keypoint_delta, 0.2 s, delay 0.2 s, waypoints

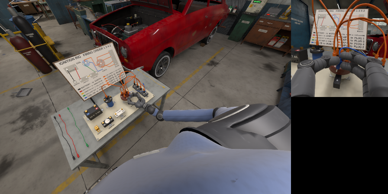R -159 749 592, -80 0 60, 60 0 80, 0, tips 0 -10 158, 15 11 159, -15 13 160. Base. Camera 1723, 0 79 61, 100 0 0

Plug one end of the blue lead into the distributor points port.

R498502499501502499501500499t500514490i500492494m500486493 B500500500
